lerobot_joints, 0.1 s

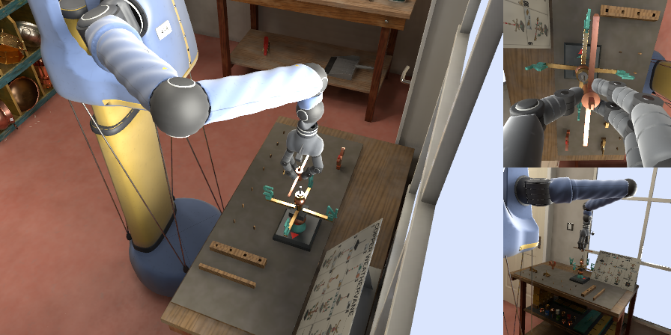R joints 106 44 -118 114 -71 7 -18, 675 -251 315, -6 2 -100, -100 7 6, 8, tips 0 -15 176, 15 15 178, -15 15 178. Torso joints 903. Base. Camera 886 -1279 1413, -24 66 -72, 95 32 -3
{"j1.pos": 106.5, "j2.pos": 44.0, "j3.pos": -117.5, "j4.pos": 114.2, "j5.pos": -71.3, "j6.pos": 7.5, "j7.pos": -18.0, "grip.pos": 5, "thumb_x.pos": 0.0, "thumb_y.pos": -15.2, "thumb_z.pos": 176.2, "index_x.pos": 15.2, "index_y.pos": 15.2, "index_z.pos": 177.9, "middle_x.pos": -15.2, "middle_y.pos": 15.0, "middle_z.pos": 177.8, "t1.pos": 903.0, "forward.pos": 0.0, "left.pos": 0.0, "turn_left.pos": 0.0}

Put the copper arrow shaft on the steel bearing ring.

{"j1.pos": 106.0, "j2.pos": 43.8, "j3.pos": -117.6, "j4.pos": 114.0, "j5.pos": -71.2, "j6.pos": 7.1, "j7.pos": -17.9, "grip.pos": 0, "thumb_x.pos": 0.0, "thumb_y.pos": -1.1, "thumb_z.pos": 170.1, "index_x.pos": 15.2, "index_y.pos": 4.9, "index_z.pos": 174.4, "middle_x.pos": -15.2, "middle_y.pos": 4.8, "middle_z.pos": 174.3, "t1.pos": 903.4, "forward.pos": 0.0, "left.pos": -0.1, "turn_left.pos": 0.0}
